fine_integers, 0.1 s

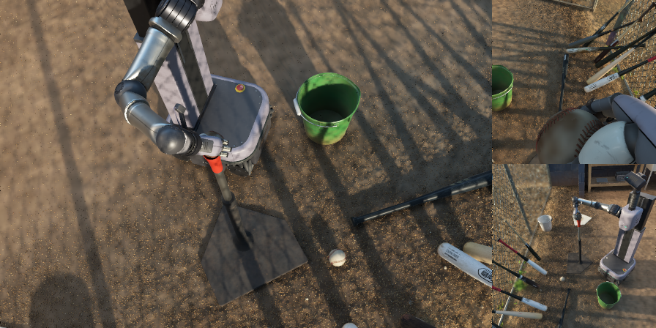R 287 -483 909, -29 41 -86, 95 19 -23, 61, tips 13 2 105, 18 75 106, 3 77 105, -11 73 102. Camera 696 -1018 2029, -23 39 -89, 94 33 -10
28748,-48296,90915,-17243,-19747,-1701,6125,1345,225,10532,1805,7526,10558,340,7693,10513,-1100,7333,10240

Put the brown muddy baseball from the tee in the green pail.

32519,-44312,92657,-17332,-19696,-581,4642,1399,3667,10161,1720,5372,10365,410,6448,10382,-1055,6742,10217
